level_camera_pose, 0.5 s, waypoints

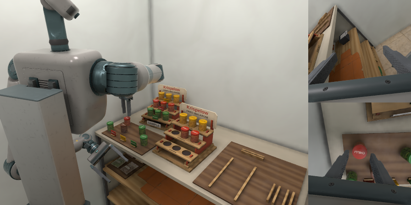R -217 639 1359, 0 100 0, 62 0 -78, 58. L -217 760 891, 77 44 -47, -64 50 -58, 128. Base. Camera 1629, -1 38 92, 100 2 0
R446660590500600500562500422058 L446690473577544453436550442128 B500500500

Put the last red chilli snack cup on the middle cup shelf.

R446670590
